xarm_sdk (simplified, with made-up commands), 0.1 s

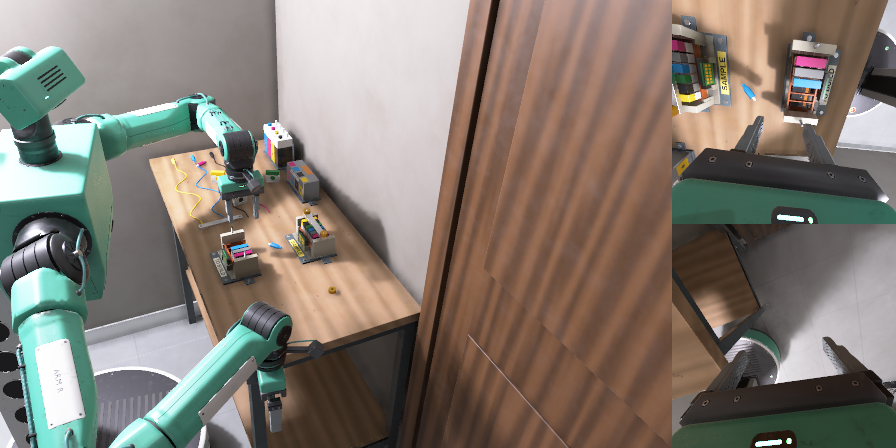R 440 -405 32, 0 0 -100, 0 -100 0, 110. L 461 137 118, 1 0 -100, -99 -10 -1, 58. Base. Camera 353 -1123 961, 23 79 -57, 97 -26 3
right.set_servo_cartesian([440.2, -405.1, 31.8, -179.9, 0.1, 0.0])
right.set_gripper_position(850)
left.set_servo_cartesian([461.5, 137.0, 117.8, -179.7, -0.2, -84.1])
left.set_gripper_position(447)
base.move(0.0, 0.0, 0.0)

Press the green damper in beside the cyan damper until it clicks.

right.set_servo_cartesian([440.3, -405.3, 31.6, -180.0, 0.1, 0.0])
left.set_servo_cartesian([482.8, 191.4, 118.1, -179.8, -0.1, -87.1])
base.move(0.0, -0.2, 0.0)
